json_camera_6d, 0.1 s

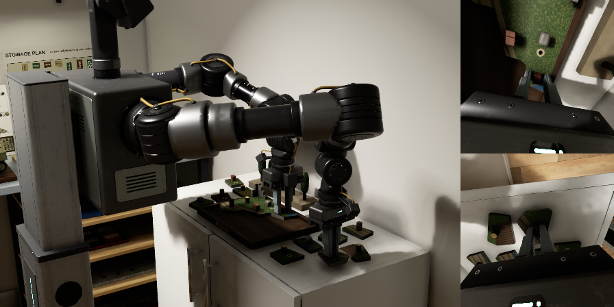R 243 233 1493, 2 96 28, -80 19 -58, 12. L 150 155 1767, 2 96 27, 86 -15 48, 26. Base. Camera 1481, -3 -96 -28
{"right": {"position": [0.243, 0.233, 1.493], "rotation": [0.605, 0.208, -0.769, -0.796, 0.186, -0.576], "gripper": 0.012}, "left": {"position": [0.150, 0.155, 1.767], "rotation": [-0.506, -0.223, 0.833, 0.862, -0.154, 0.483], "gripper": 0.026}, "base": [0.000, 0.000, 0.000]}

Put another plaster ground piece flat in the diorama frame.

{"right": {"position": [0.216, 0.197, 1.521], "rotation": [0.591, 0.211, -0.779, -0.807, 0.182, -0.562], "gripper": 0.000}, "left": {"position": [0.150, 0.152, 1.766], "rotation": [-0.509, -0.223, 0.831, 0.860, -0.155, 0.485], "gripper": 0.026}, "base": [0.000, 0.000, 0.000]}
